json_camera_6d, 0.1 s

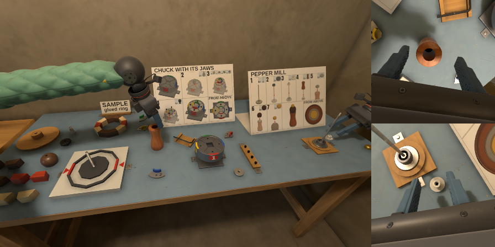R 679 25 717, -61 59 52, 12 -59 80, 44. L -123 -15 624, 21 68 70, 62 46 -64, 78. Base. Head 12 36. Camera 1354, 0 -81 -59
{"right": {"position": [0.679, 0.025, 0.717], "rotation": [-0.783, -0.552, -0.288, 0.119, -0.586, 0.802], "gripper": 0.044}, "left": {"position": [-0.123, -0.015, 0.624], "rotation": [0.758, -0.569, 0.321, 0.617, 0.463, -0.636], "gripper": 0.078}, "base": [0.000, 0.000, 0.000], "head": [0.207, 0.623]}

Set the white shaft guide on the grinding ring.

{"right": {"position": [0.679, 0.025, 0.718], "rotation": [-0.782, -0.553, -0.287, 0.118, -0.585, 0.802], "gripper": 0.044}, "left": {"position": [-0.128, -0.011, 0.628], "rotation": [0.758, -0.565, 0.325, 0.617, 0.462, -0.637], "gripper": 0.078}, "base": [0.000, 0.000, 0.000], "head": [0.207, 0.623]}
